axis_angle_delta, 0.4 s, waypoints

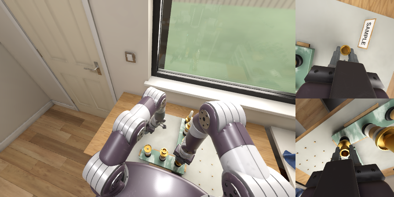R 280 -86 135, 0 0 -100, 33 94 0, 29. L 431 182 58, -5 42 -91, 100 8 -2, 29. Base. Camera 17 26 904, 64 22 -74, 32 -95 0

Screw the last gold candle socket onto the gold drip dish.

right position: 0.1 0.0 -0.1; rotation: -0.92 -0.26 -0.30 0.1; gripper: 0.1
left position: 0.4 -0.2 0.4; rotation: 0.93 0.00 -0.37 18.6; gripper: 0.0
base: 0.0 0.0 0.0
